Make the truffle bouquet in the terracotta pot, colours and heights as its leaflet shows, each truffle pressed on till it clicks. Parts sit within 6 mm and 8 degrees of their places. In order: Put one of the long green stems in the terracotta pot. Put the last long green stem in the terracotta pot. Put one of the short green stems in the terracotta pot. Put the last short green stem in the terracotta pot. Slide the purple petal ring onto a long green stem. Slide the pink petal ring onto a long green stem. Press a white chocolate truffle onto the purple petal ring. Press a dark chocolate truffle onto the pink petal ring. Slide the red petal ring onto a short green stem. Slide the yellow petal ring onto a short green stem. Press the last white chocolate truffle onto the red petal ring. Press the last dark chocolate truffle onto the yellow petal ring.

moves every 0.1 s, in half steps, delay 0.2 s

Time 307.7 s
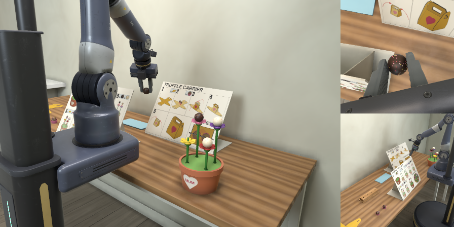C516 R481551534509592539598500478030e446443454

R540504395498514499500
R538508398498516499500
R538514398498516499500
R539518397498516499500
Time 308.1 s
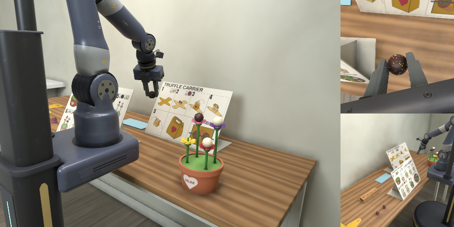C516 R489552511513592537595500467030e435444443

R538518398498516499500
R540518399498514499500
R540520399498514499500
R540520399497516501500
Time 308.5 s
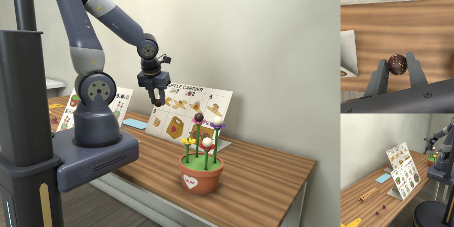C516 R497556489517592536590500457030e428444447

R539520397497516501500
R541520397498514499500
R541520397498514499500
R540520399497514501500
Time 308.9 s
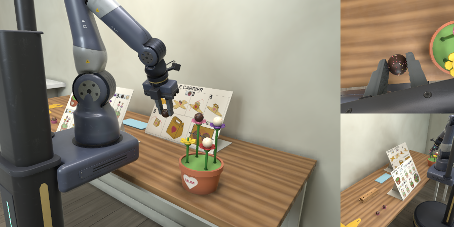C516 R504560466521592534585500447030e437443454

R533516414497512501500
R524512441498508499500
R515506465498506499500
hold
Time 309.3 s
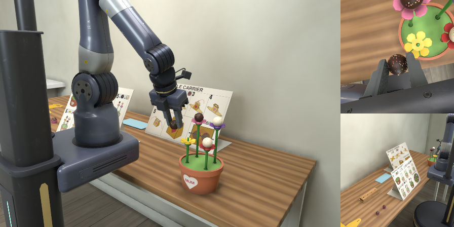C516 R511564448524592532580500440030e450443451

hold
R503500499
hold
R510504503
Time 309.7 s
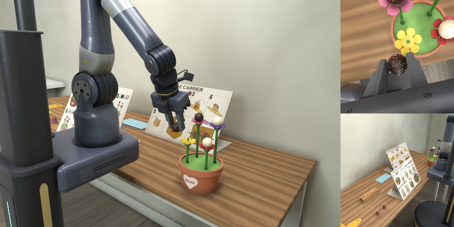C516 R512564447524592531579500439030e451443451

R523508507
R535510510
R539510512
R533510509
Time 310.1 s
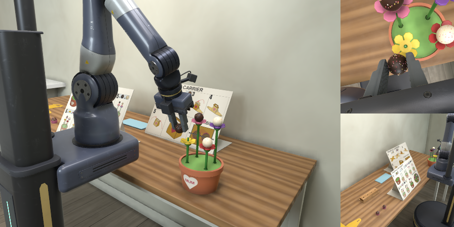C516 R516565448524592531579500439030e455443449

R522512506
R513512502
R504512500
R500514500
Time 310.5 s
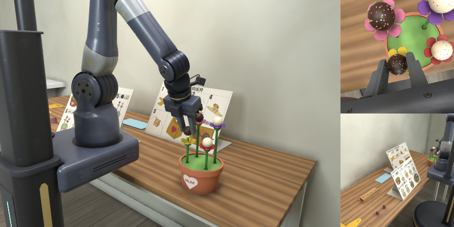C516 R522568449524592531579500439030e462444447

R497514501
R500516500
R500516500
R500516500
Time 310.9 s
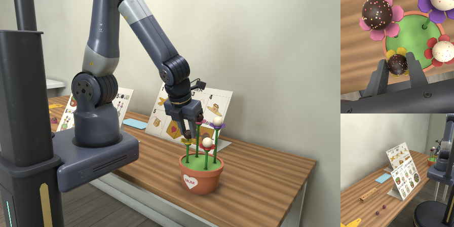C516 R521571449524592531579500439030e464445446

R500514500
R500514500
R499516502
R499516502
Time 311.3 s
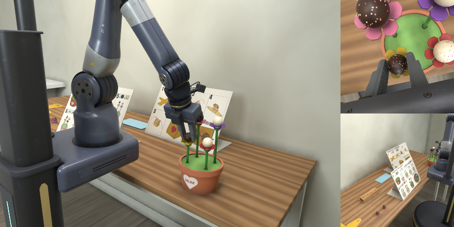C516 R522573449525592531579499439031e468446445

hold
hold
R498514504
hold
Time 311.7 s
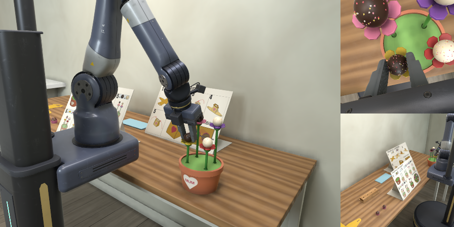C516 R522574449525592531579499439030e468446445

R498510504
R498502504
R498500504499500502510
hold
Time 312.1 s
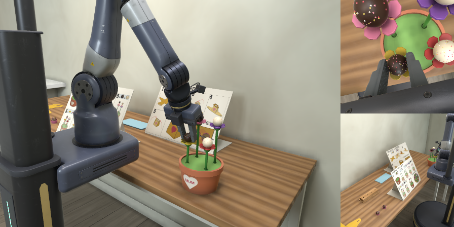C516 R522574449525592531579499439030e468446445

hold
hold
R500490500
R500476500
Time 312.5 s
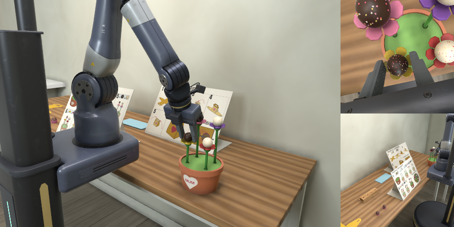C516 R522574449524592531579499439040e468446445

R500452500
R500426500
R503406499
R504400497503500499500
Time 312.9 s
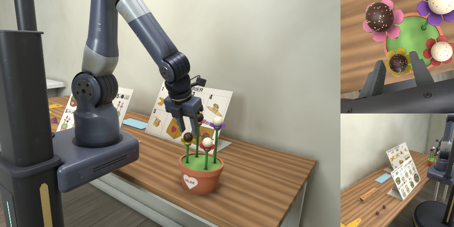C516 R522563449524592531579499439040e457444449

R506400496503498499540
R511398492503498499540
R515400487505500498540
R521406479507500495533
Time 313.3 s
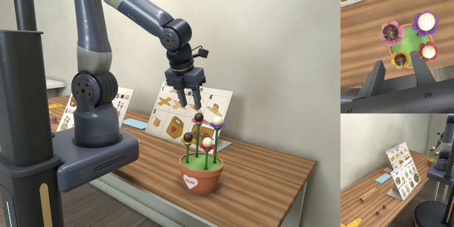C516 R522543448525592531579499439047e443443454

R524424478507500495500
R523452480507500495500
R516476485
R508490493503500499500
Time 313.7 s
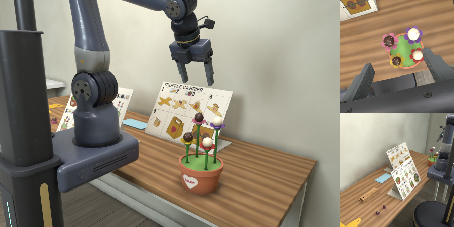C516 R527524444529589536579499439085e438443456

hold
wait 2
R502502501
R501504503
hold
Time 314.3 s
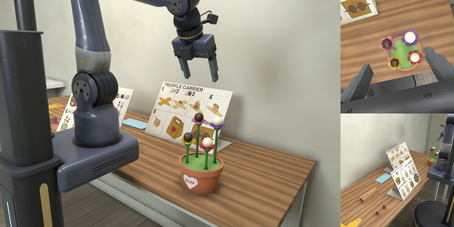C516 R528523443529588537579500439085e439443456

hold
hold
hold
hold
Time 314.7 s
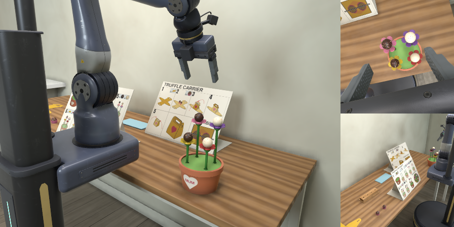C516 R528524443529588537579500439085e439443456

hold
hold
hold
hold
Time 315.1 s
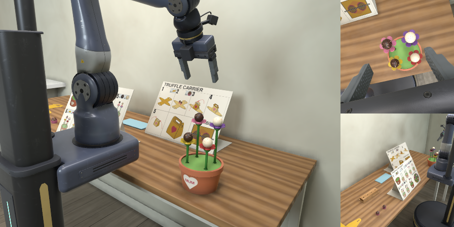C516 R528524443529588537579500439085e439443456

hold
hold
hold
hold
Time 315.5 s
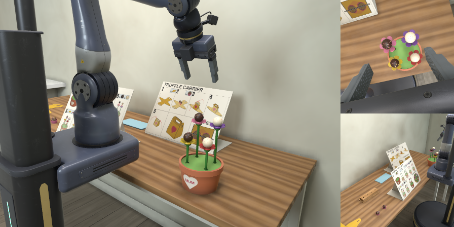C516 R528524443529588537579500439085e439443456

done
